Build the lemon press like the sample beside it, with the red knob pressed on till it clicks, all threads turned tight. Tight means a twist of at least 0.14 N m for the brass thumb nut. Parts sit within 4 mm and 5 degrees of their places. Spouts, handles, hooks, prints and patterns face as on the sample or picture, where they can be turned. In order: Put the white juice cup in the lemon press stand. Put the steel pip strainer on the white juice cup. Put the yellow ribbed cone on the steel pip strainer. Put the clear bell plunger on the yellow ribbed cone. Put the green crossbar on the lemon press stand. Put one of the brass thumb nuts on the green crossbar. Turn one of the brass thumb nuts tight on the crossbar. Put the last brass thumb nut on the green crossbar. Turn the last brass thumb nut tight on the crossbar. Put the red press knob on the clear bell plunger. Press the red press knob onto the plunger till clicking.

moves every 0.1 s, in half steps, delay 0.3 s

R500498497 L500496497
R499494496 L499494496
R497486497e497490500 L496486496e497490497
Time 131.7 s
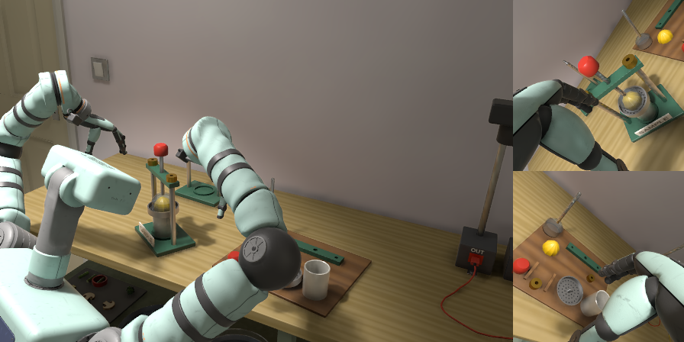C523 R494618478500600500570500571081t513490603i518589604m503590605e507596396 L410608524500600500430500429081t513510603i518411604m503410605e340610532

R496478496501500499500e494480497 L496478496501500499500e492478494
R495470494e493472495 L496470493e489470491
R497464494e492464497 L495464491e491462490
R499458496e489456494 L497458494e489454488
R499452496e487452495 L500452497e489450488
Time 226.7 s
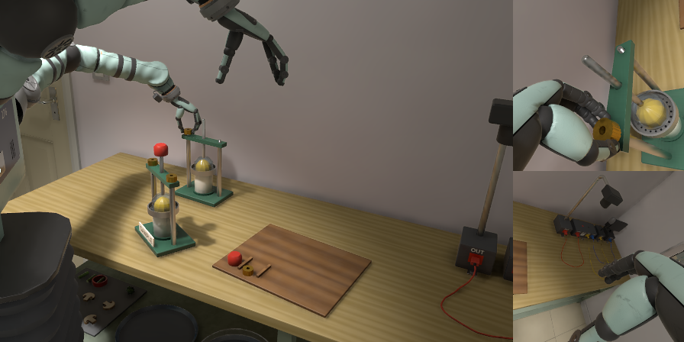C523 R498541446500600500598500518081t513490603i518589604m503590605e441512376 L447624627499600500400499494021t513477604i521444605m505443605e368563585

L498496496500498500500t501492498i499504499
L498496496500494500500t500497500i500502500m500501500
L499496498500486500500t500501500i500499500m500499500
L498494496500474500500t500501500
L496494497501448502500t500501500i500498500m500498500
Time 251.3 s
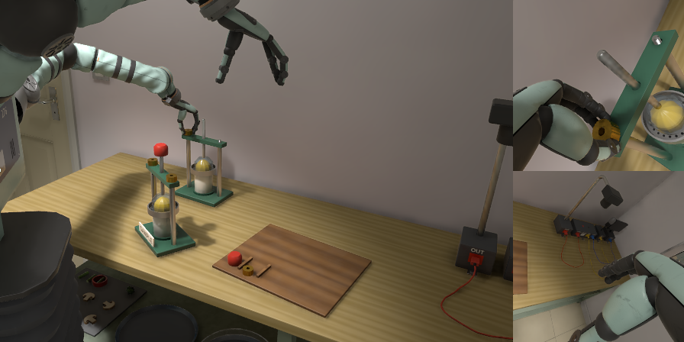C523 R498541446500600500598500518081t513490603i518589604m503590605e441511376 L447625626498600500412498453021t513478604i520445606m505443605e364560585

hold
hold
L499494498500498500500t499491498i499504499m500504499
L497494499498494501500t500496499i500502499m500502499
L497494499498484501500t500501500i500499500m500499500
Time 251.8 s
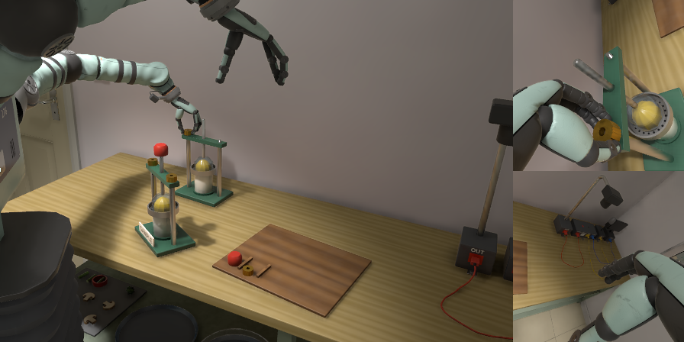C523 R498541446500600500598500518081t513490603i518589604m503590605e441511376 L447625627500600501400500499021t513478604i521445606m505444605e367567585

L499494498500472500500i500499500m500499500
L499494498501446502500t500502500i500498500m500498500
L496496497501422502500t500502500i500498500m500497500
L497494495500412500500t500503500i500497500m500497500
L499494494499410498500t500502500
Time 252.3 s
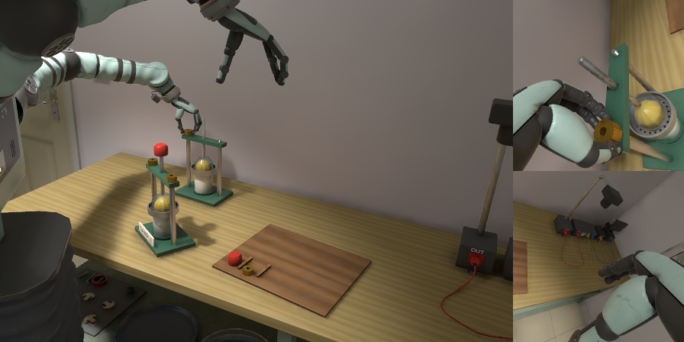C523 R498541447500600500598500518081t513490603i518589604m503590605e441511376 L447625627499600500402499481024t513480604i521444606m506443605e364562585

L501496497501406497500
L500496500502398499500i499498500
L498494501503392501500
L498496501503390501500
L499496498501390502500
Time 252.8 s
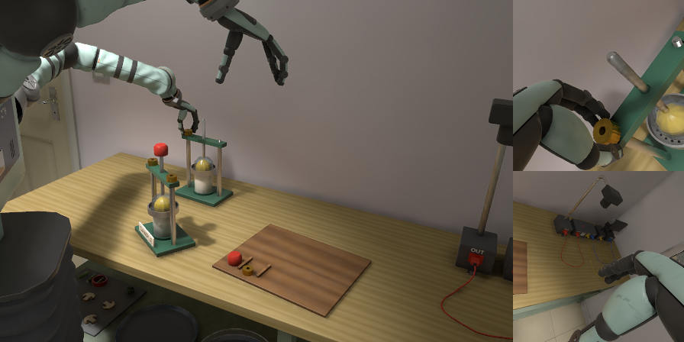C523 R498541446500600500598500518081t513490603i518589604m503590605e441511376 L447625626499600499441499419030t513482604i521440606m506440605e366558585

L498496496501390502500
L497496495501404502500
L498498492501446502500
L496498493
hold
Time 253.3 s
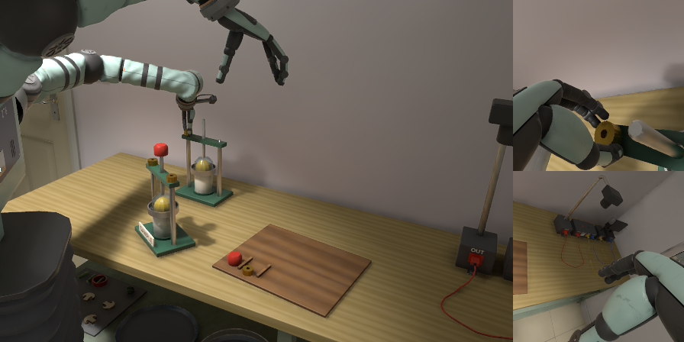C523 R498541446500600500598500518081t513490603i518589604m503590605e441511376 L447624627501600500547500412031t513483604i520439606m506440605e389568581

L495496498500498500500
hold
hold
hold
L500496496500504500500t500499500i500502500m500501500
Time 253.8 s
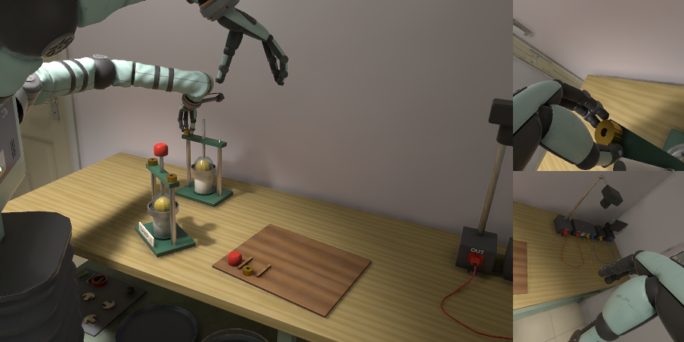C523 R498541446500600500598500518081t513490603i518589604m503590605e441511376 L446624627500600500560500420031t513483604i520439606m506440605e392569580

L498496496500508500500t500495500i500506500m500505500
L496498497500516500500i500506500
L496498497497532499500m500504500
L499496498499564498500t499500500m500501500
L499498498500592500500t500496499i500503499m500502499
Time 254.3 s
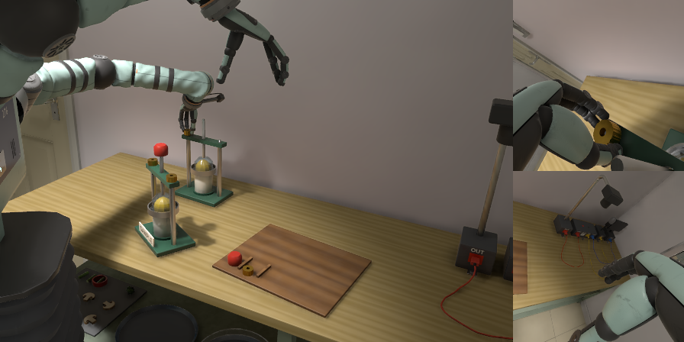C523 R498541446500600500598500518081t513490603i518589604m503590605e441511376 L447624627500600500556500417025t513480604i520442606m506442605e390569581

L496498497500604500500t500491498i499505498m500504498
L497496495499608498500t500489497i499505498m500505498
L498496496499610498500
L498496496499608498500t500490498i499506499
L496494497499600498500
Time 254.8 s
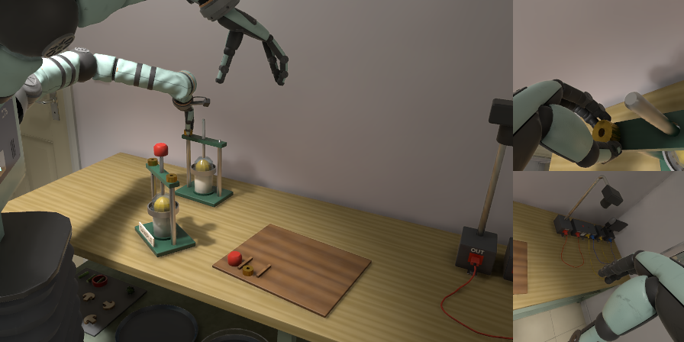C523 R498541446500600500598500518081t513490603i518589604m503590605e441511376 L447625627499600500496500400022t513479604i520445605m506444605e375564584

L497494499499592498500m499506498
L498494501499594498500
L498494501499598498500
L497496499500578496500
L499496498500540496500
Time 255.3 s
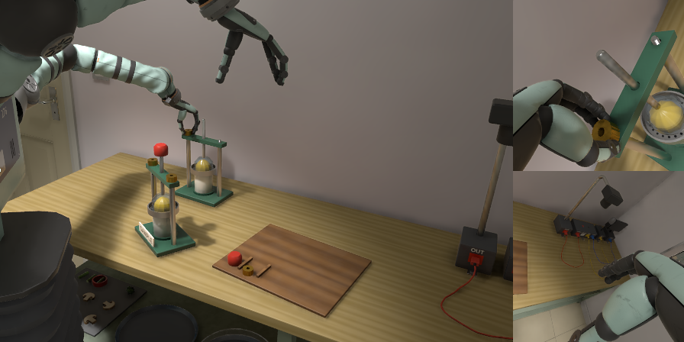C523 R498541446500600500598500518081t513490603i518589604m503590605e441511376 L447625626498600500411498455021t513478604i520445606m505444605e364561585

Lm500504499
hold
hold
L499494498500496500500t499495499i500503499m500502499
L497494499500494500500t501500500i500501500m500500499
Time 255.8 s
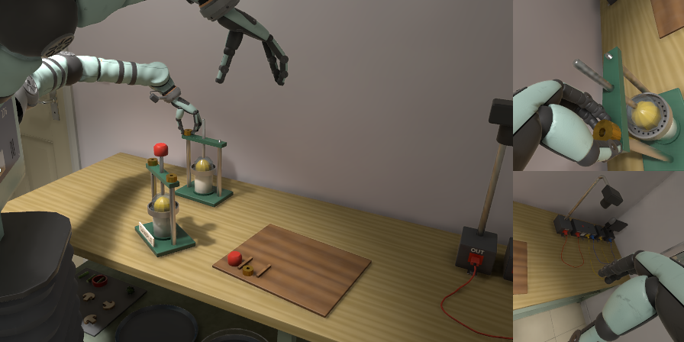C523 R498541446500600500598500518081t513490603i518589604m503590605e441511376 L447625626500600500400500500021t514479604i520445606m505445605e367568585

L497494499500486500500t500501500i500499500m500499500
L499494498500472500500t500501500i500498500m500498500
L498494496498444501500t500502500i500497500m500498500
L497496495498420501500t500502500i500497500m500497500
L497496495500412500500t500503500i500497500m500497500
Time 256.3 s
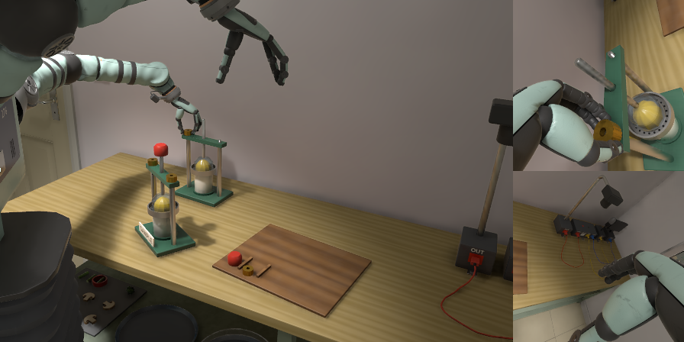C523 R498541446500600500598500518081t513490603i518589604m503590605e441511376 L447625627500600500400500491024t515480605i520444606m505444605e365566585

L500494496500408500500t499501500i500497500
L499494498502404499500
L500496500502398499500
L498496501502394499500t499500500
L498496501501392502500
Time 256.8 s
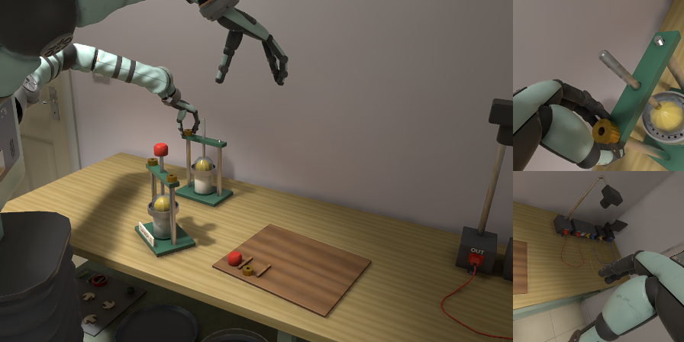C523 R498541446500600500598500518081t513490603i518589604m503590605e441511376 L447625626499600499435498424030t514483605i520440606m505440605e366559585

L499496498501414502500
L497496495501456502500
hold
L495496496501498502500
hold
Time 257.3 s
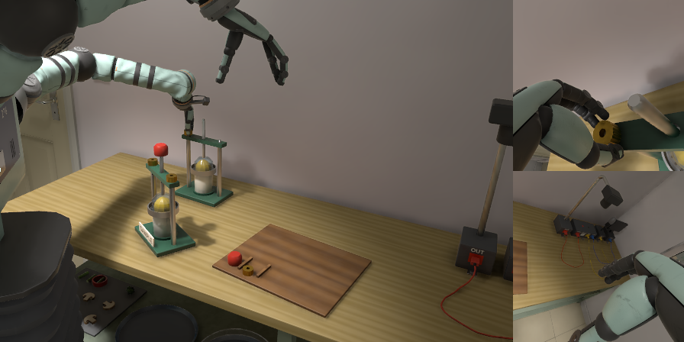C523 R498541447500600500598500518081t513490603i518589604m503590605e441511376 L447625627501600499512499401031t513483605i520439606m505440605e378565584

hold
L500496500500502500500t500494500i500506500m500504501
L498496501
L497498499500504500500t500494500m500505500
L496498497500508500500t500497499i500502499m500501499
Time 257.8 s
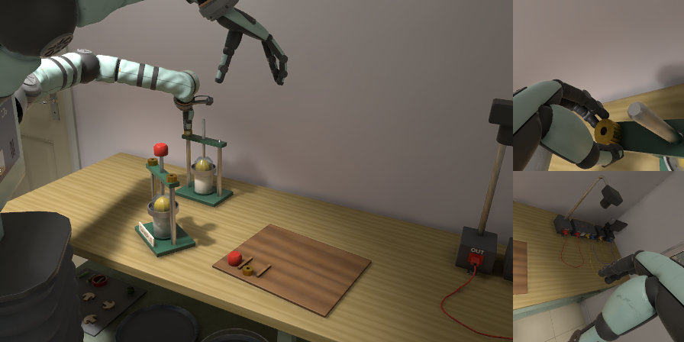C523 R498541446500600500598500518081t513490603i518589604m503590605e441511376 L447624627500600500518500402031t513483605i520439606m505440605e380566584

L496498497500518500500t500494499i499502499m500501499
L497498499500530500500t500494498
L497498499500558500500t500493498i499504499m500503499
L497498499499588498500
L496496497499602498500
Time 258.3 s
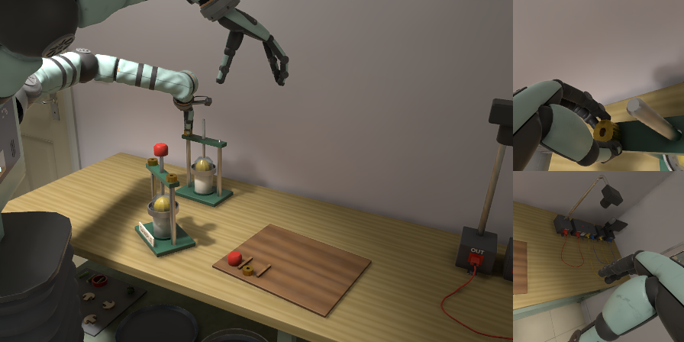C523 R498541446500600500598500518081t513490603i518589604m503590605e441511376 L447625627500600500507500400022t513479605i520444605m505443605e376565584

L496496497500602500500
L496498497500596500500t499494499
L497496499501590497500
L498496501501562497500
L497496499501526497500
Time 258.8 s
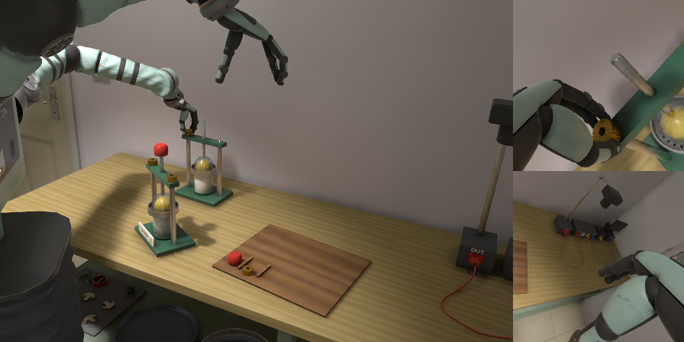C523 R498541446500600500598500518081t513490603i518589604m503590605e441511376 L447625627498600499431498428021t514478604i520444605m505443605e364559585

L497496499
hold
Lt499494499
Lt499497500i500501500m500501500
L499496498500496500500t500501500i500499500m500499500
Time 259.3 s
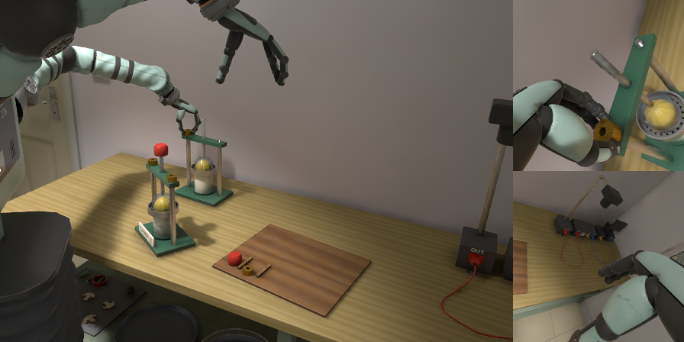C523 R498541446500600500598500518081t513490603i518589604m503590605e441511376 L447625627500600500409500458022t514479604i520445605m505444605e363561585

L499494498500488500500i500499500
L499494498500478500500t500502500i500498500m500498500
L498496496500456500500t500502500i500498500m500497500
L497496495498428501500t500502500i500497500m500497500
L498494496500410500500i500497500
L499494498502400499500
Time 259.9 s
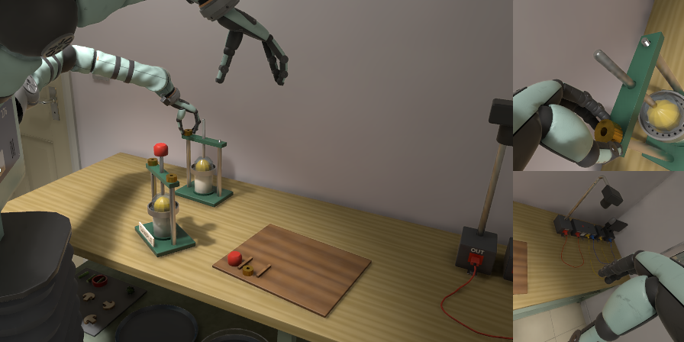C523 R498541447500600500598500518081t513490603i518589604m503590605e441511376 L447625627500600500414500450025t514481605i520443605m505443605e363560585

L499496498502394499500m500499500
L499496498500390500500t499500500e579530494
L498498496501390502500
L500496496501390502500
L499496494501408502500
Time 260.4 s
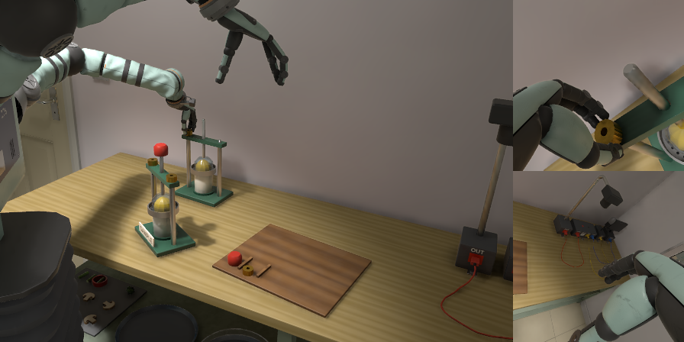C523 R498541446500600500598500518081t513490603i518589604m503590605e441511376 L447625627501600499490499400030t513482605i520440605m505440605e375564584

L498496492499450503500
hold
hold
hold
hold
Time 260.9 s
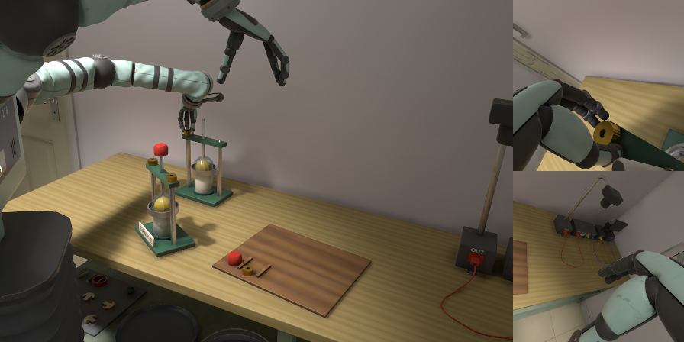C523 R498541446500600500598500518081t513490603i518589604m503590605e441511376 L447624627500600500559500420031t513483605i520439605m505439605e391569580

hold
L502498499
hold
hold
hold
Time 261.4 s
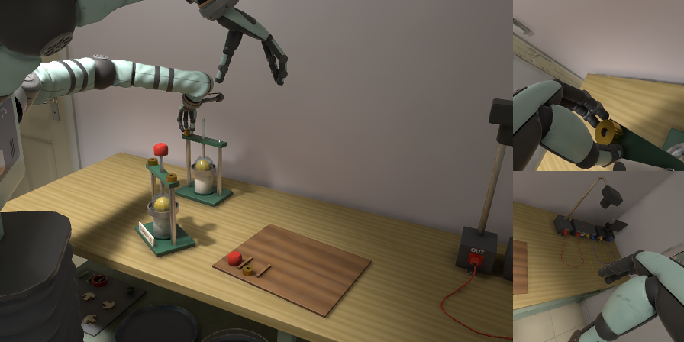C523 R498541446500600500598500518081t513490603i518589604m503590605e441511376 L447625627500600500560500420031t513483605i520439605m505439605e392569580

L494494497502502499500t500497500i500502500m500501500
L492494498502504499500t500494500i500505500m500505500
L494496497500506500500i500505500
L498496496500508500500t500499500i500504500m500505500
L498498496500516500500t500495499i500501500m500500499
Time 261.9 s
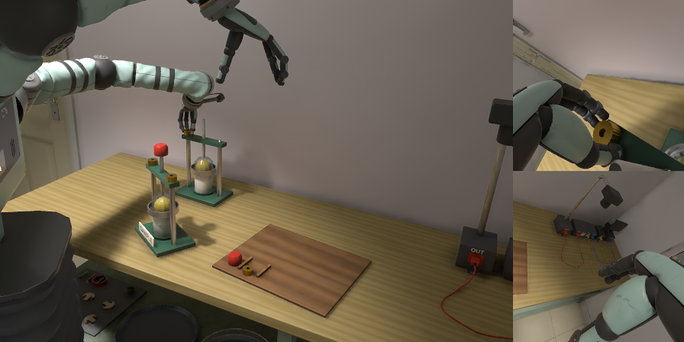C523 R498541446500600500598500518081t513490603i518589604m503590605e441511376 L447624627500600500559500419029t513481605i520440605m505440605e391569580

L496498497500530500500t500492498i499502499m500500499
L497498499500562500500
L497496499500592500500t500492498i499504499m500502500
L495496498500604500500
L495496498499608498500
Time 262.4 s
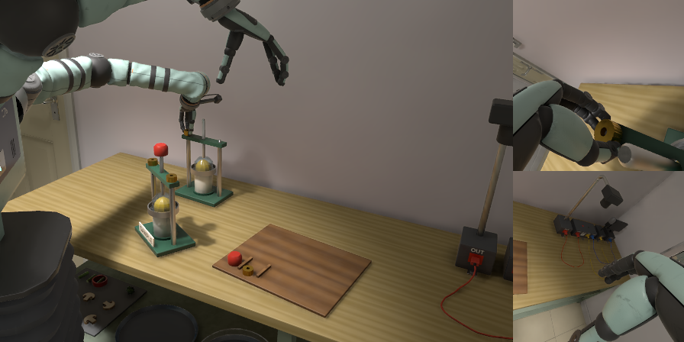C523 R498541446500600500598500518081t513490603i518589604m503590605e441511376 L447625627500600500547500412023t513479605i520444605m505444604e387568582

L496496497499608498500i500504499
L496496497500608500500i500505499
L496496497500602500500t499494499
L497496499499592498500
L497496499501592497500
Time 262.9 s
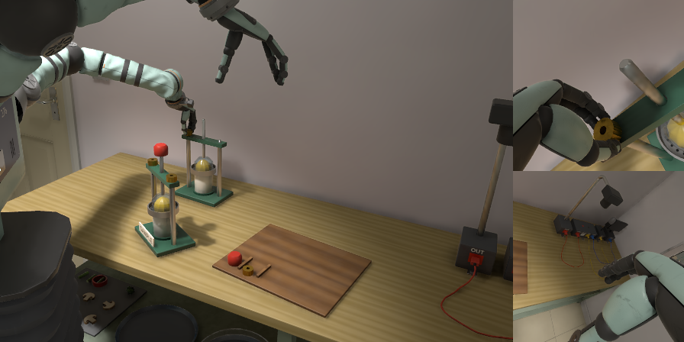C523 R498541446500600500598500518081t513490603i518589604m503590605e441511376 L446625627500600500456500410021t514478604i520443605m505444605e367560585

L497496499502598499500
L497496499501578497500m500504499
L498496496498538496500
L498496496499510498500
hold
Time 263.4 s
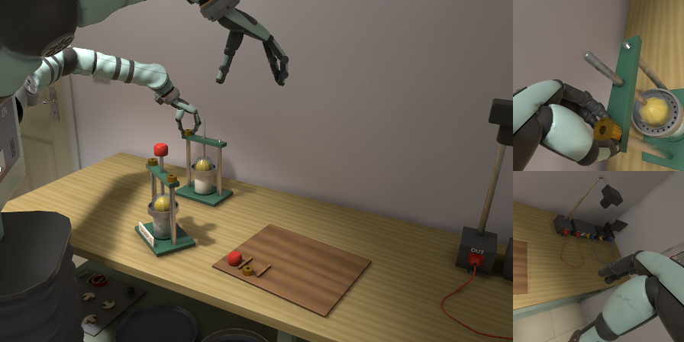C523 R498541446500600500598500518081t513490603i518589604m503590605e441511376 L446625627499600501402499482021t513477604i521443606m505443605e364564585

hold
L496494497500498500500t500497499i499503499m500502499
L496494497500494500500t501500500i500500501m500501500
L496494497500486500500t500501500i500499500m500499500
L496494497500474500500t500502500i500498500m500498500
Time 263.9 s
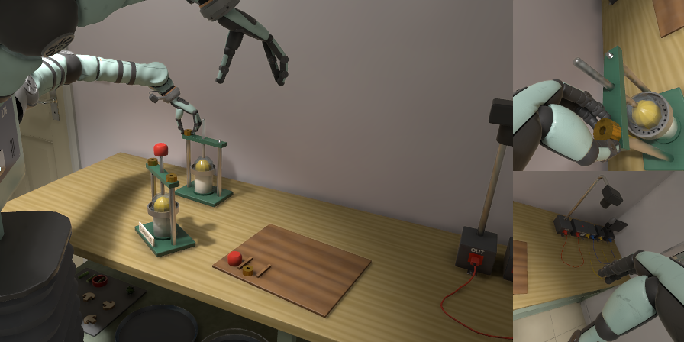C523 R498541446500600500598500518081t513490603i518589604m503590605e441511376 L447625627500600500400500498021t513477604i521444606m505444605e366567585

L498496496501446502500t500502500i500498499m500498500
L498494496501422502500t500503500i500497500m500497500
L497494495499412498500
L500496496499410498500t500502500i500498500
L501496497500406500500
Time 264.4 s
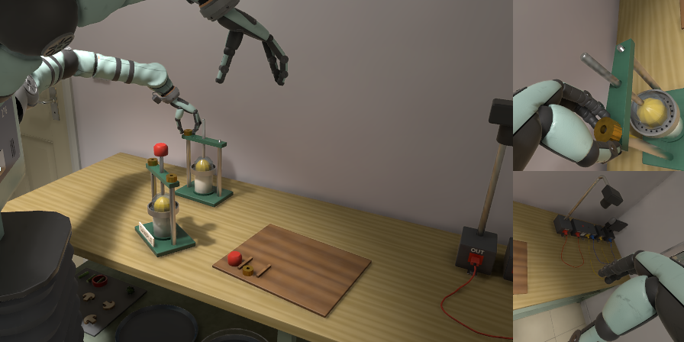C523 R498541446500600500598500518081t513490603i518589604m503590605e441511376 L446625627499600501406499467026t513480604i521441606m505441605e363560585

L500494500502398499500
L498494501502392499500i499500500
L500496500502390499500
L499496498503390501500
L498496496501390502500
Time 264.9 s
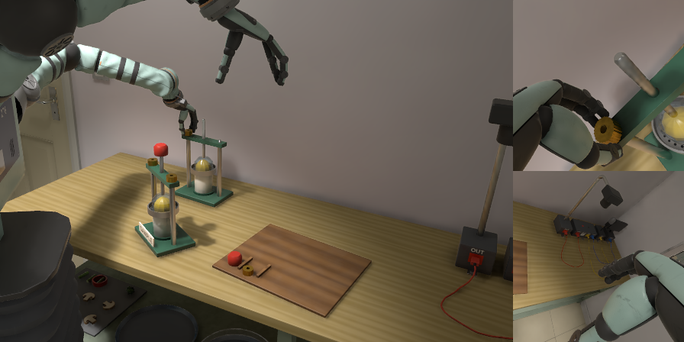C523 R498541446500600500598500518081t513490603i518589604m503590605e441511376 L446625627500600499468499405030t513482604i521438606m505439605e370561585

L497496495501404502500
L497496495499446503500
L497496495
L495498496500498500500
hold
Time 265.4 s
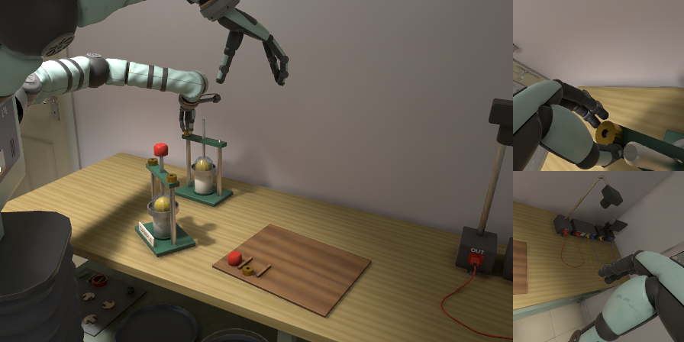C523 R498541446500600500598500518081t513490603i518589604m503590605e441511376 L446624627501600501554500416031t513482604i520438606m505439605e389569581

Lt500496500i500505500m500504500
L500498496t500495500i500506500m500505500
L500498496500502500500t499500500i500506500m500505500
L498498496500506500500t500497499i500501499m500500499
L496498497500510500500t500496499i500501499m500500499
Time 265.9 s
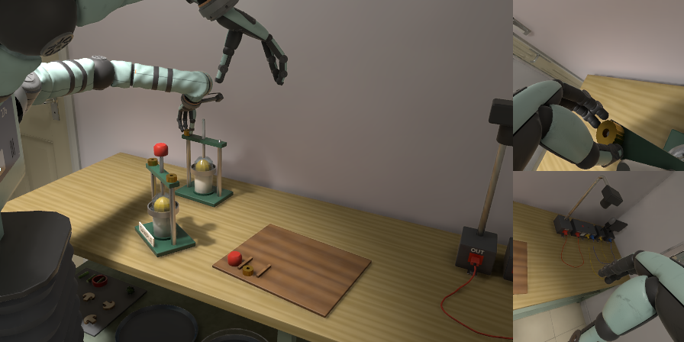C523 R498541446500600500598500518081t513490603i518589604m503590605e441511376 L446624627500600500560500420030t513482605i520439606m505440605e391569580

L496498497500518500500t500497499i500500499m500499499
L496498497500536500500t500496500i500502500m500501500
L497498499500568500500
L497496499500594500500
L496496497500606500500t500496499m500501500
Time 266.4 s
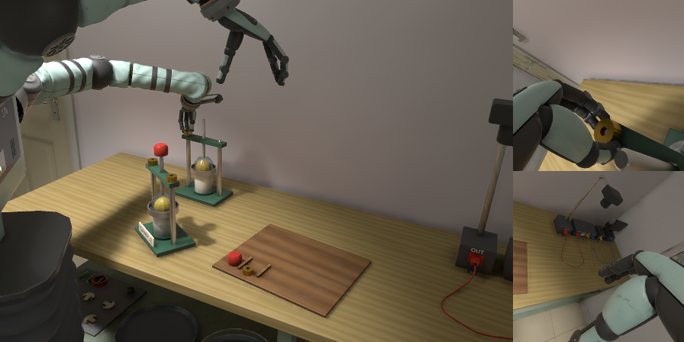C523 R498541446500600500598500518081t513490603i518589604m503590605e441511376 L446625627500600500553500415023t513479604i520443605m505443604e389569581

L496496497499610498500t500495499i499503499m500502500
L498496496499610498500t500494499i499504499m500503500
L498496496500606500500i499505499m500503499
L498496496500600500500
L498496496499594498500t499496499
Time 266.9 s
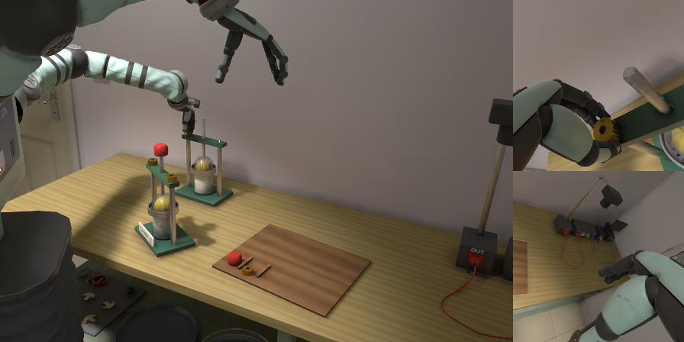C523 R498541446500600500598500518081t513490603i518589604m503590605e441511376 L446625627500600500472500404022t513478604i520443605m505444605e369562585

L499496498499594498500i500506499
L500494496501598497500t500495499
L500494491500572496500
L500496487498532496500
hold
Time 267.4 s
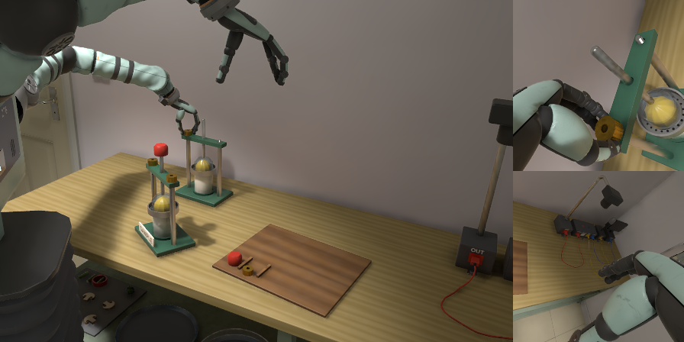C523 R498541447500600500598500518081t513490603i518589604m503590605e441511376 L446625628499600500403499475022t513478604i519440606m505446604e364565585

hold
L497496490500502500500
hold
Lt501495499m500501500
L497494495500500500500
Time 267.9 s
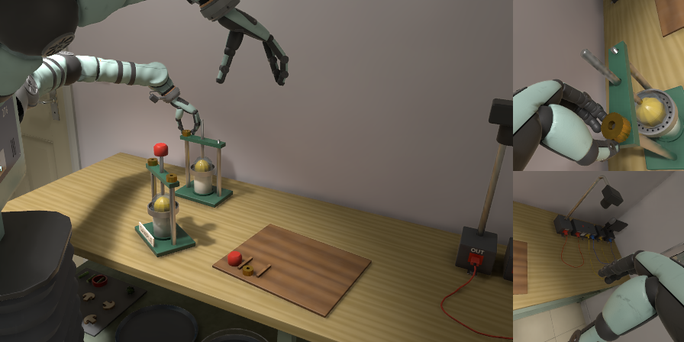C523 R498541447500600500598500518081t513490603i518589604m503590605e441511376 L446625627501600500400501497020t512477604i519442606m505447604e366568585

L497494495i501506499
hold
hold
Lt500495499i500507498
L498488492t500501500i501504499m500498501
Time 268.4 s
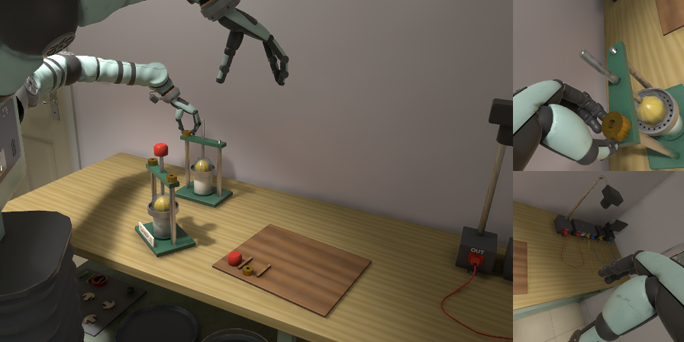C523 R498541447500600500598500518081t513490603i518589604m503590605e441511376 L446625628501600501400501497018t513475604i519442606m505447604e366568585

L498474492t500501501i501505499
L499462494t501502501i500501500
L498462496i500501500
L499472498t501500500
L497486499
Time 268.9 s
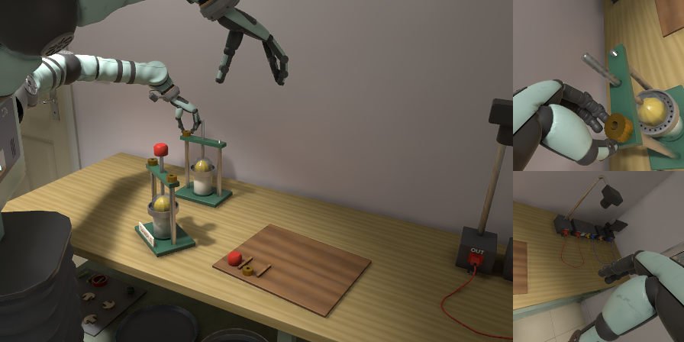C523 R498541446500600500598500518081t513490603i518589604m503590605e441511376 L446622627501600500400501498018t512476605i520446605m505446605e365566585

L497494499
Li500499500
hold
hold
hold
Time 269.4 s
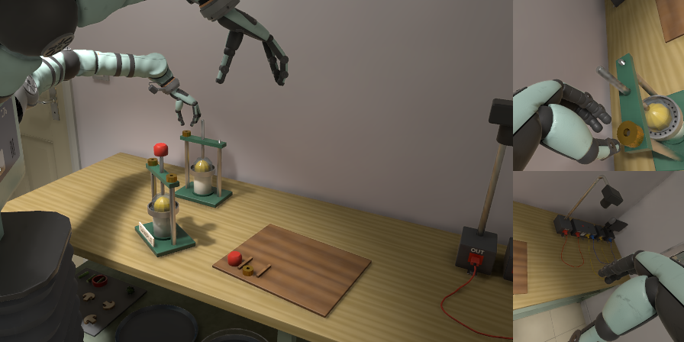C523 R498541446500600500598500518081t513490603i518589604m503590605e441511376 L446618627501600500400501498018t513476605i520446605m505446605e365565585

L497494495
hold
hold
hold
L498496496500492500500t500505500i500495500m500495500
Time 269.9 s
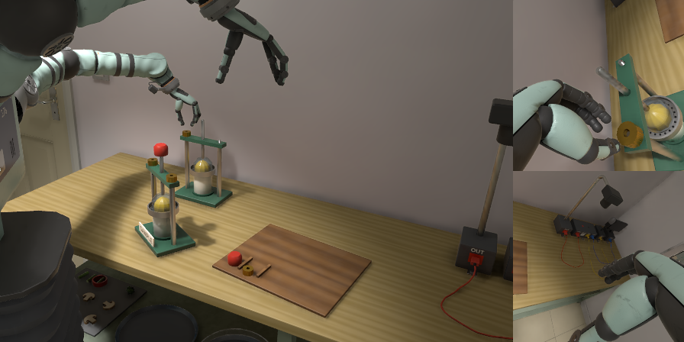C523 R498541446500600500598500518081t513490603i518589604m503590605e441511376 L446618627501600500400501498018t513476605i520445605m505446605e365565585

L497496495500486500500t500507500i500493500m500492500
L497496495500484500500
L497496495500482500500
L499496494500480500500
L499496494500480500500
L497494495500482500500
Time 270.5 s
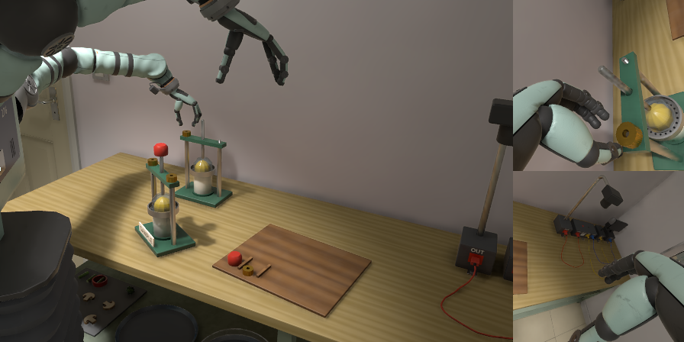C523 R498541446500600500598500518081t513490603i518589604m503590605e441511376 L446618627500600500401500487031t513482605i520439605m505438605e363562585

L497496495500482500500
L498496496502482499500
L497496495500482500500
L499496494500482500500
L497496495500480500500
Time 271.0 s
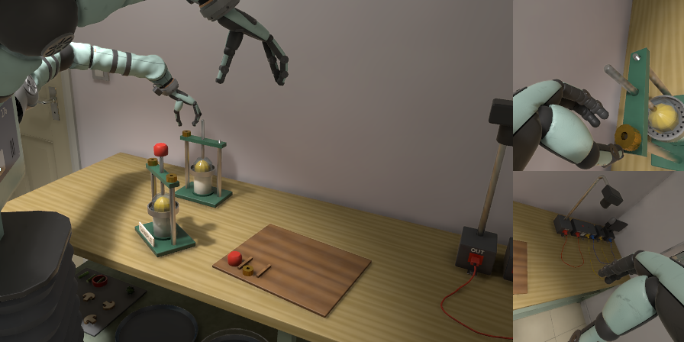C523 R498541446500600500598500518081t513490603i518589604m503590605e441511376 L446618626500600500404500471032t513483605i520438605m505438605e362558585

L497496495500480500500
L497498495500482500500
L499496494500482500500
L499496494500482500500
L498496496500482500500
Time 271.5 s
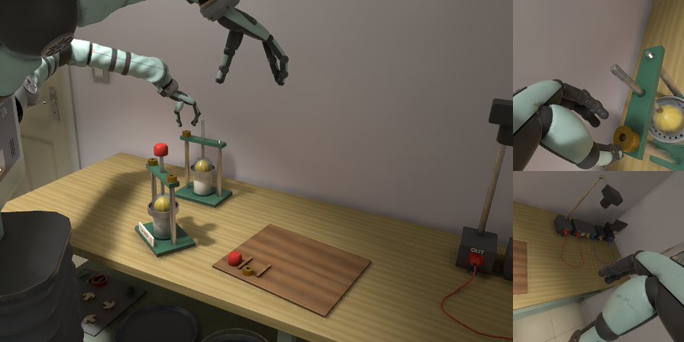C523 R498541446500600500598500518081t513490603i518589604m503590605e441511376 L446618625500600500412500452032t513483605i520438605m505438605e361555584

L498496496500482500500
L497496495500480500500
L497496495500482500500
L497496495500484500500
L497498495500484500500
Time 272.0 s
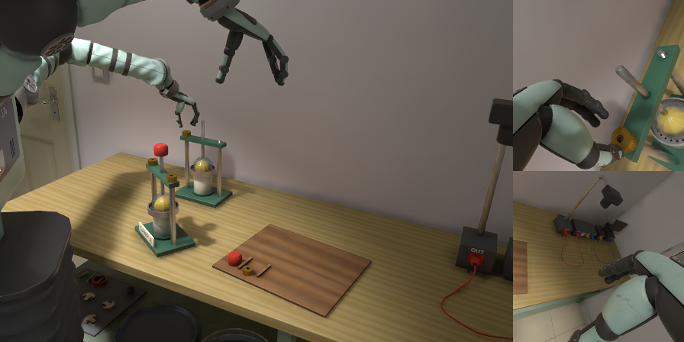C523 R498541446500600500598500518081t513490603i518589604m503590605e441511376 L446618625500600500422500438032t513483605i520438605m505438605e361555584

hold
L498496496
hold
hold
L498510496
